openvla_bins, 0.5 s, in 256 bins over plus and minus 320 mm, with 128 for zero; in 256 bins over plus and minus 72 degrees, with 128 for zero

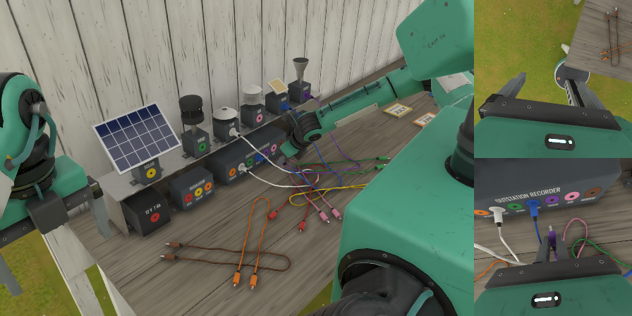R 161 9 1296, -32 51 80, 72 -42 55, 13. L -227 125 473, 4 82 57, 68 -44 58, 110. Base. Camera 814, -5 -82 -57

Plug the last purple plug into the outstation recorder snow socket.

125 127 134 129 129 130 0 128 128 128 128 128 128 255 128 128 128
